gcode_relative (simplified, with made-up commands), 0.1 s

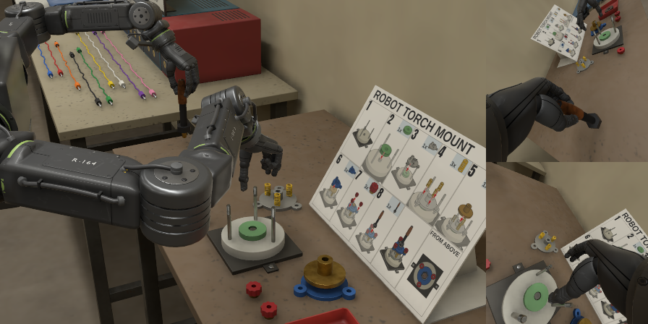R 542 -37 143, -1 -1 -100, 83 55 -1, 69, tips 12 -2 105, 20 80 106, 5 81 105, -8 34 55, -18 33 50. L 463 360 190, 0 0 -100, -76 65 0, 15, tips 13 -24 104, 18 -53 106, 4 -50 105, -10 -45 102, -23 -46 92. Base. Camera 260 -1041 715, 22 86 -46, 97 -25 -2

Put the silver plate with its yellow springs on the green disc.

T1 G91 G1 X13.1 Y17.7 Z-4.8 A-0.9 B-0.3 C-3.3 S69.0
T2 G91 G1 X0.3 Y0.5 Z-0.3 A0.0 B0.0 C0.0 S0.0
